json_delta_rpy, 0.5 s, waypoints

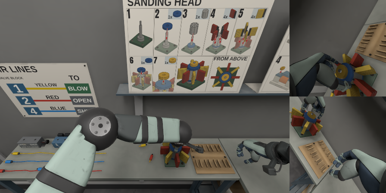R 415 -401 159, 0 1 -100, 98 17 0, 15, tips 13 25 105, 19 53 105, 6 53 105, -8 34 56. L 506 -154 122, 0 -1 -100, -97 26 0, 42, tips 13 -2 104, 12 -77 105, 5 -36 62, -8 -34 55. Base. Head 0 35. Camera 142 -4 653, 82 0 -57, 0 -100 0

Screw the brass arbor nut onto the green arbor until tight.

{"right": {"position": {"x": 0.2, "y": 0.3, "z": 0.0}, "rotation": {"roll": 0.0, "pitch": 0.1, "yaw": 0.0}, "thumb": {"thumb_x": 0.1, "thumb_y": -0.2, "thumb_z": 0.0}, "index": {"index_x": -0.1, "index_y": 0.4, "index_z": 0.0}, "middle": {"middle_x": 0.0, "middle_y": 0.1, "middle_z": 0.0}, "ring": {"ring_x": 0.0, "ring_y": 0.0, "ring_z": 0.1}}, "left": {"position": {"x": 0.3, "y": 0.9, "z": -0.8}, "rotation": {"roll": -0.1, "pitch": -0.1, "yaw": 0.0}, "grip": 0.34, "thumb": {"thumb_x": 0.0, "thumb_y": -11.5, "thumb_z": 0.0}, "index": {"index_x": 1.0, "index_y": 10.0, "index_z": 0.0}, "middle": {"middle_x": 0.0, "middle_y": -0.6, "middle_z": -0.6}, "ring": {"ring_x": 0.0, "ring_y": 0.0, "ring_z": -0.1}}, "base": {"forward": -0.1, "left": 0.0, "turn_left": 0.0}}
